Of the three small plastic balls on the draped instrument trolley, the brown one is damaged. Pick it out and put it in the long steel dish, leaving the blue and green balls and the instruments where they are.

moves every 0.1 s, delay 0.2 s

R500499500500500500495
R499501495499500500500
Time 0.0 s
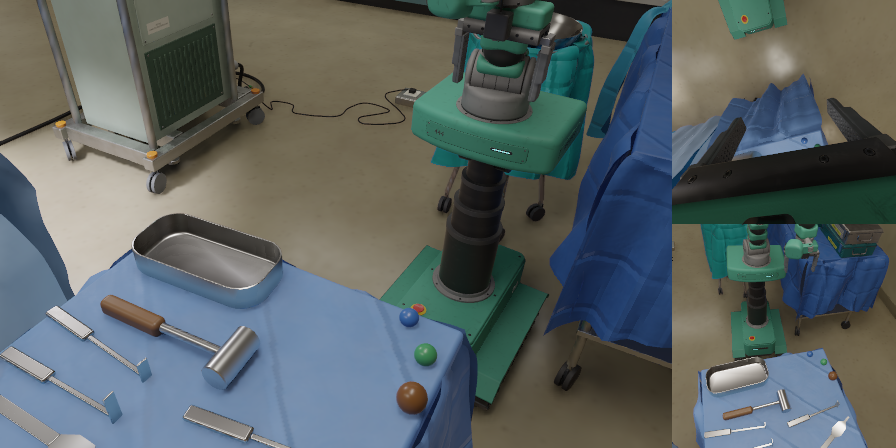C538 R561587450501600500583499444110e581512506

R496506487498499501490
R491514476496498502500
R486520464493497504495
R483524456491496504500
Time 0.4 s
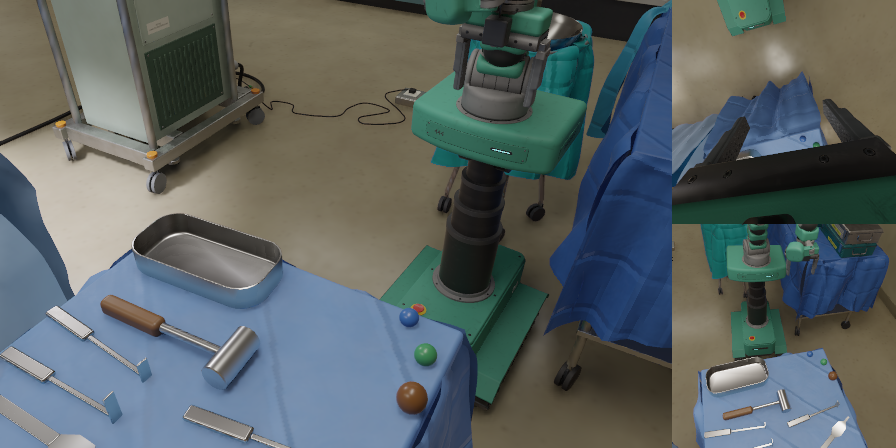C538 R559590445499600497584499445100e580515502

R483525454491496505495
R482524453490496505500
R483524453490496505495
R482524452489496505500
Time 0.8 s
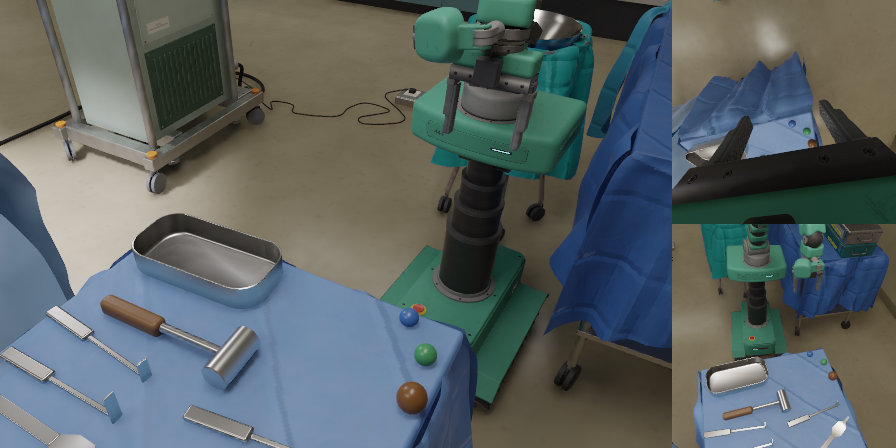C538 R552600426494599485587498450090e576524491

R483522453489496505495
R482522453489496505500
R482523453489496505495
R483524453490496505500
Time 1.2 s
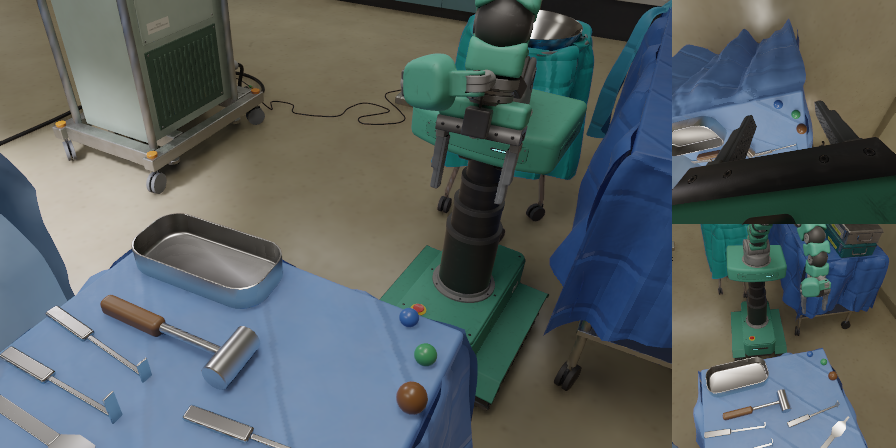C538 R544610405488595471590498456080e571534479

R483524453490496505495
R483524454489496505500
R482525455489496505495
R483526455489496505500
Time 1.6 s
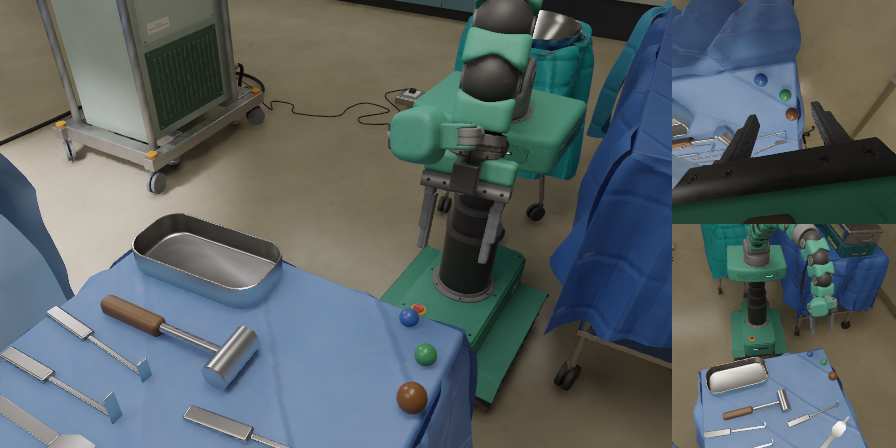C538 R537621385484590459592499462070e566548468

R484528456489496505500
R486529460490497504500
R487529464493498503500
R490524473495499502500
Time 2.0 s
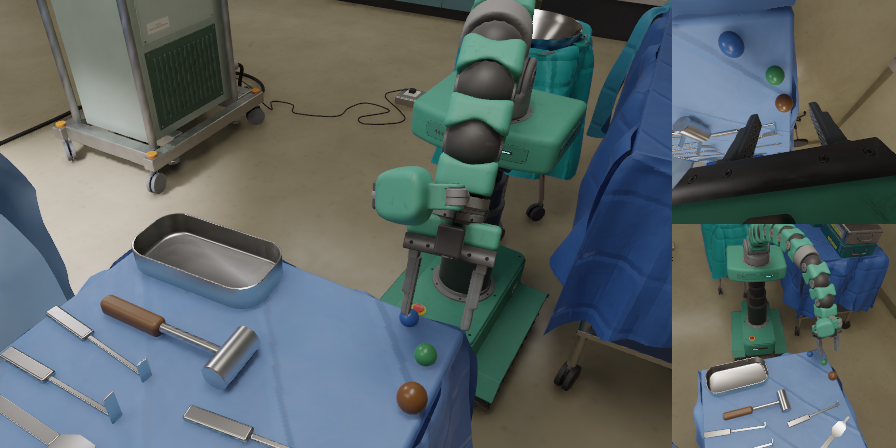C538 R530633367481583447594500467065e560566458

R494517482
R497509492
hold
hold
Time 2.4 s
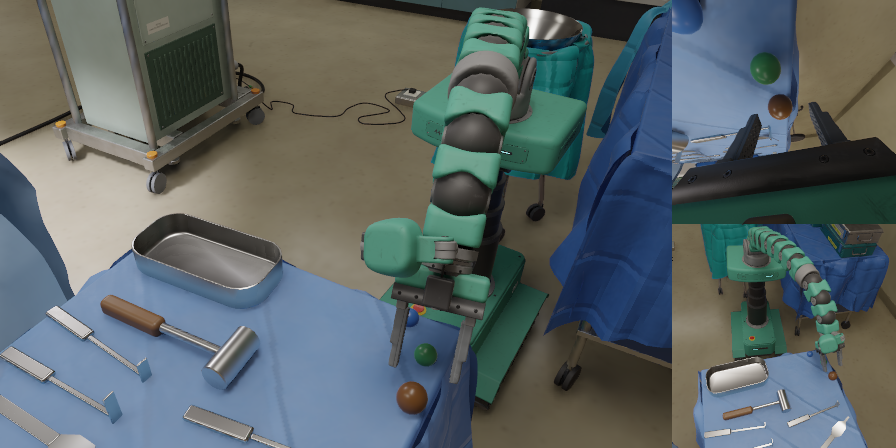C538 R527641358480580444595500468065e558579452

hold
hold
hold
R500498500
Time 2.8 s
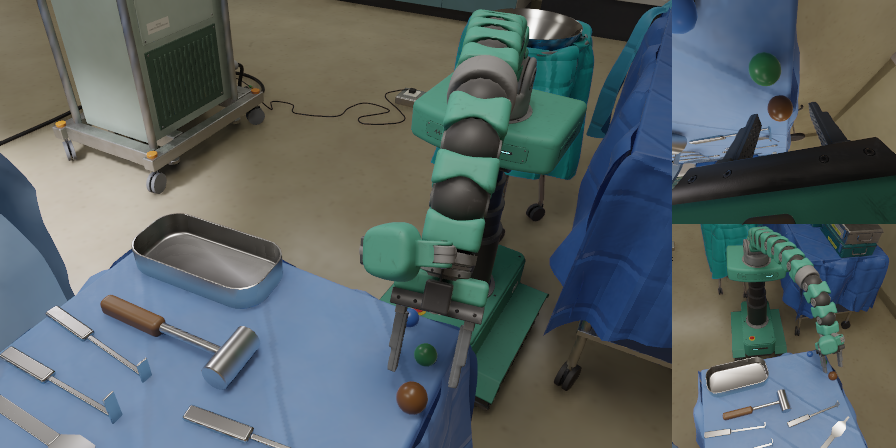C538 R527641358480580443595500467065e558579452

R500497500
hold
hold
hold
